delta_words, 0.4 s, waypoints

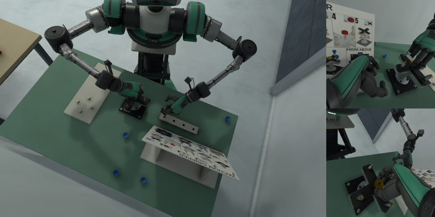R -93 856 421, -1 100 0, 98 1 20, 27, tips 15 25 124, 24 67 125, 5 68 125, -9 41 57, -21 40 52. L 65 878 376, -71 64 29, 38 0 93, 24, tips 16 -20 107, 17 -74 107, 7 -44 74, -9 -40 66, -21 -39 59. Base. Camera 1004, 7 92 37, 100 -8 0

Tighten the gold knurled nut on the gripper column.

R near 1 cw 48 close 15t504537484i497482494m500483493r499501499l500501499 L right 0t501501500m500500500r500500499l500500500 B500500500
